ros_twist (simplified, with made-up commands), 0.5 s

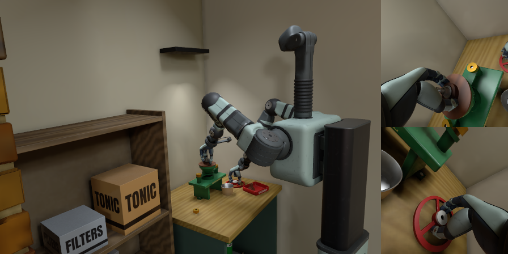R 562 -192 15, -1 0 -100, 100 4 -1, 38, tips 12 14 104, 20 64 105, 5 65 105, -8 34 55. L 588 -1 184, 1 2 -100, -99 12 -1, 37, tips 13 -14 104, 20 -63 105, 5 -64 105, -9 -36 47. Base. Camera -462 957 639, 76 -62 -18, -64 -77 -5

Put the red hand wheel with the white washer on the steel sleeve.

right_twist: {linear: {x: 0.000, y: 0.000, z: 0.000}, angular: {x: 0.00, y: 0.00, z: 0.00}}
right_gripper: {position: 0.026}
right_thumb: {thumb_x: 0.001, thumb_y: 0.010, thumb_z: 0.000}
right_index: {index_x: 0.000, index_y: -0.004, index_z: 0.000}
right_middle: {middle_x: 0.000, middle_y: -0.018, middle_z: 0.000}
right_ring: {ring_x: 0.000, ring_y: 0.000, ring_z: 0.000}
left_twist: {linear: {x: -0.003, y: 0.003, z: 0.039}, angular: {x: 0.00, y: 0.00, z: 0.00}}
left_gripper: {position: 0.051}
left_thumb: {thumb_x: -0.001, thumb_y: 0.016, thumb_z: 0.000}
left_index: {index_x: 0.000, index_y: -0.017, index_z: 0.000}
left_middle: {middle_x: 0.000, middle_y: -0.016, middle_z: 0.000}
left_ring: {ring_x: 0.000, ring_y: 0.002, ring_z: 0.006}
cmd_vel: {linear: {x: 0.000, y: 0.000}, angular: {z: 0.000}}
